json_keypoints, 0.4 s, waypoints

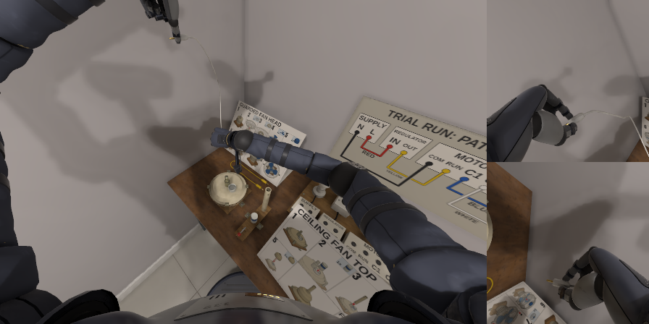R 667 91 235, 75 -5 -66, 9 100 2, 1, tips 16 34 124, 16 56 125, 6 44 63, -10 42 56, -22 42 51. L 647 174 627, 35 7 -94, -88 -33 -35, 0, tips 16 -37 124, 16 -58 127, 7 -45 63, -10 -43 55, -22 -42 51. Base. Head 0 50. Camera 128 1 735, 64 0 -77, 0 -100 0
{"right": {"points": [577.0, 97.5, 314.5, 665.9, 80.6, 235.0, 667.8, 101.7, 235.5], "thumb": [15.7, 34.1, 123.6], "index": [16.0, 56.4, 125.4], "middle": [6.4, 44.4, 62.9], "ring": [-9.9, 41.9, 56.0], "little": [-21.9, 41.7, 50.9]}, "left": {"points": [605.3, 165.8, 739.1, 638.0, 171.2, 623.3, 655.7, 177.8, 630.3], "thumb": [15.8, -36.8, 123.9], "index": [15.5, -58.5, 126.5], "middle": [6.8, -45.3, 62.7], "ring": [-9.9, -42.8, 55.5], "little": [-22.2, -41.8, 50.5]}, "base": [0.0, 0.0, 0.000], "head": [0.001, 0.871]}

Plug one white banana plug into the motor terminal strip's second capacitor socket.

{"right": {"points": [550.7, -12.3, 343.7, 637.4, -7.7, 260.2, 634.7, 12.7, 261.0], "thumb": [17.1, 49.2, 119.0], "index": [18.9, 40.0, 118.9], "middle": [6.4, 45.2, 62.5], "ring": [-10.8, 43.4, 55.4], "little": [-21.6, 41.7, 50.8]}, "left": {"points": [585.8, 164.4, 676.3, 612.4, 142.8, 560.9, 630.8, 149.2, 565.6], "thumb": [18.0, -54.0, 117.9], "index": [18.6, -39.5, 119.5], "middle": [6.7, -45.4, 62.7], "ring": [-10.0, -43.0, 55.3], "little": [-21.9, -41.8, 50.5]}, "head": [0.001, 0.870]}
